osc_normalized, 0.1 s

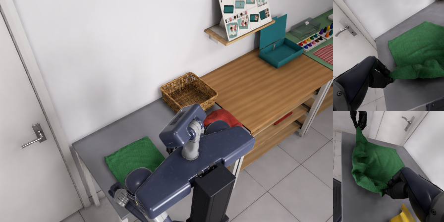R 344 -158 876, -7 14 -99, 68 73 6, 0, tips 15 39 126, 17 54 126, 4 48 126, -13 47 121, -28 49 109. L 308 205 872, 7 -17 -98, -100 -3 -7, 0, tips 14 -40 125, 19 -52 126, 4 -51 125, -12 -46 122, -28 -49 109. Base. Camera -496 506 2389, 55 -41 -73, -60 -80 0

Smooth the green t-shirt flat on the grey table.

[0.005, -0.018, 0.021, 0.016, 0.003, -0.065, 1.00, 0.000, 0.000, 0.000, 0.000, 0.000, 0.000, 0.000, 0.000, 0.000, 0.000, 0.000, 0.000, 0.000, 0.000, 0.000, 0.021, 0.011, 0.022, -0.013, -0.007, -0.013, 1.00, 0.000, 0.000, 0.000, 0.000, 0.000, 0.000, 0.000, 0.000, 0.000, 0.000, 0.000, 0.000, 0.000, 0.000, 0.000, 0.000, 0.000, 0.000]
